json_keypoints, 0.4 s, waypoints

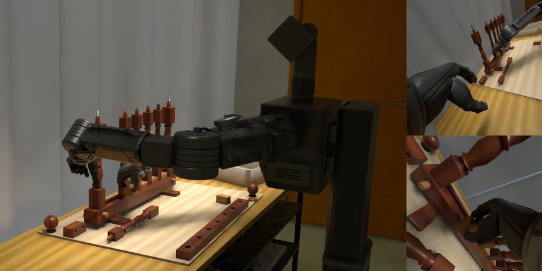R 651 -68 119, 15 -37 -92, 99 9 13, 26, tips 13 18 105, 20 56 105, 5 56 106, -9 35 47, -18 35 43. L 495 362 276, -1 -39 -92, -77 59 -24, 54, tips 13 -6 105, 20 -72 106, 5 -72 105, -8 -34 55, -18 -33 50. Base. Camera -300 1483 658, 39 -90 -19, -91 -41 4
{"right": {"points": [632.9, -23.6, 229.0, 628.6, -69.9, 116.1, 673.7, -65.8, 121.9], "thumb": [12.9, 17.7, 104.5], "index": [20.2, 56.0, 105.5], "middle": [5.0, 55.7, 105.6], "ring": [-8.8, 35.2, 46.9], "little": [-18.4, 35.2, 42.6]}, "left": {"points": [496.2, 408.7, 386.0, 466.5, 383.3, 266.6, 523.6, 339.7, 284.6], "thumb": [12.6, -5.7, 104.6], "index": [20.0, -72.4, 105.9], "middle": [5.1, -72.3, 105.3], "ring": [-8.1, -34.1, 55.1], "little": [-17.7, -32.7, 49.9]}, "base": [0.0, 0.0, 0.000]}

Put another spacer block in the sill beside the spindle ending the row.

{"right": {"points": [684.6, -16.4, 217.3, 685.6, -62.1, 105.2, 716.3, -61.2, 109.4], "thumb": [13.6, 31.5, 101.6], "index": [18.7, 50.2, 103.5], "middle": [5.4, 48.8, 102.6], "ring": [-9.0, 35.4, 46.6], "little": [-18.0, 35.2, 42.6]}, "left": {"points": [496.1, 408.5, 386.1, 466.3, 383.2, 266.7, 523.6, 339.5, 284.8], "thumb": [12.7, -5.8, 104.6], "middle": [5.1, -72.4, 105.3], "ring": [-8.1, -34.2, 55.2], "little": [-17.5, -32.7, 49.6]}, "base": [0.1, -0.2, 0.000]}
